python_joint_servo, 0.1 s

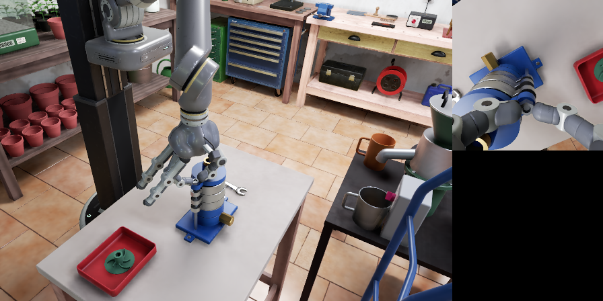R joints 16 58 -39 74 18 71 47, 585 -420 185, 0 0 -100, -60 -80 0, 11, tips 0 -19 158, 30 124 158, 0 15 160, -30 123 158. Torso joints 880. Camera 889 -949 713, -32 75 -58, 90 42 5
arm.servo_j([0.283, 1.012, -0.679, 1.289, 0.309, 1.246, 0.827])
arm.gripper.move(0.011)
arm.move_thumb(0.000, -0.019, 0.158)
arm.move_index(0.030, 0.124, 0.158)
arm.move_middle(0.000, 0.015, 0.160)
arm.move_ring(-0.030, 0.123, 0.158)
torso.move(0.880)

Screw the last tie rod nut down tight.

arm.servo_j([0.257, 1.029, -0.729, 1.291, 0.351, 1.266, 0.996])
arm.gripper.move(0.000)
arm.move_thumb(0.000, -0.017, 0.157)
arm.move_index(0.030, 0.123, 0.159)
arm.move_middle(0.000, 0.011, 0.158)
arm.move_ring(-0.030, 0.122, 0.159)
